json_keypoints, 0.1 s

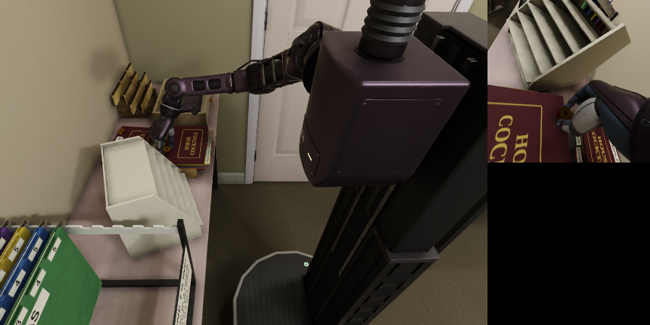R 470 -333 823, 0 0 -100, 60 80 0, 11, tips 13 23 104, 14 55 105, 6 38 53, -9 36 47, -18 35 42. Base. Camera 269 384 1466, -6 -71 -70, -100 5 3
{"arm": {"points": [469.4, -333.0, 943.0, 460.3, -345.0, 823.0, 478.8, -320.3, 823.1], "thumb": [13.1, 22.9, 104.1], "index": [13.6, 55.0, 105.0], "middle": [5.6, 37.6, 53.0], "ring": [-8.7, 35.7, 46.9], "little": [-18.4, 34.8, 42.5]}, "base": [0.0, 0.0, 0.000]}

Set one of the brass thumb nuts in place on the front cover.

{"arm": {"points": [469.1, -332.7, 940.4, 463.2, -340.4, 820.4, 475.2, -324.4, 820.4], "thumb": [15.4, 38.9, 99.1], "index": [14.8, 39.3, 99.7], "middle": [5.6, 37.6, 52.9], "ring": [-9.0, 36.0, 46.5], "little": [-18.1, 34.8, 42.4]}}
